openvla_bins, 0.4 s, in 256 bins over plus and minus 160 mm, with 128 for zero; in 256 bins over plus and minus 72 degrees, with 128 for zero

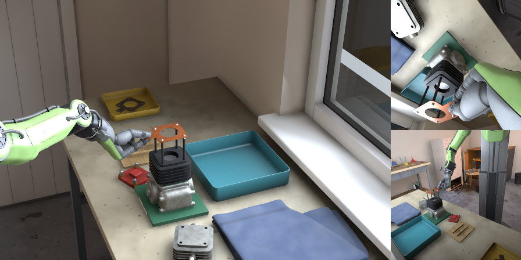R -120 18 1568, 82 -24 52, -15 79 60, 0, tips 15 41 124, 17 50 125, 7 45 63, -10 44 55. Base. Camera 1039, 1 -86 -52

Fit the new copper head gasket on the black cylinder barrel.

128 134 132 129 128 128 0 128 128 128 128 128 128 128 128 128 128 128 128 128 128 128
